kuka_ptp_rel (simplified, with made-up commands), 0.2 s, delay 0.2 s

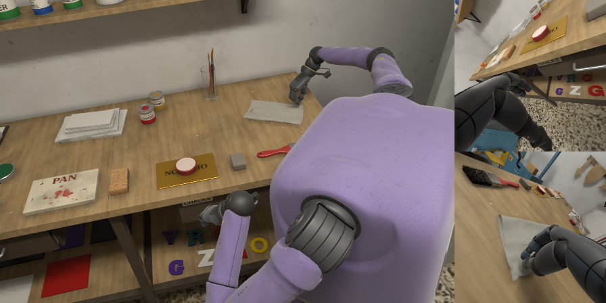R joints 86 73 -95 59 134 -69 -87, 485 -551 36, 1 0 -100, 49 87 1, 0, tips 17 35 105, 26 45 106, 7 45 106. L joints 34 37 -48 139 16 -103 60, 399 163 24, 0 0 -100, -100 0 0, 83, tips 17 11 104, 26 -92 107, 7 -92 107. Torso joints 316. Camera -59 661 881, 48 -60 -64, -82 -56 -9

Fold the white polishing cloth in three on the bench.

R: PTP_REL {A1 -1.80, A2 -0.61, A3 0.24, A4 -1.27, A5 1.00, A6 0.61, A7 -1.61}
R: GRIP(19.5)
R: SET_middle({middle_x 0.0, middle_y 1.6, middle_z 0.0})
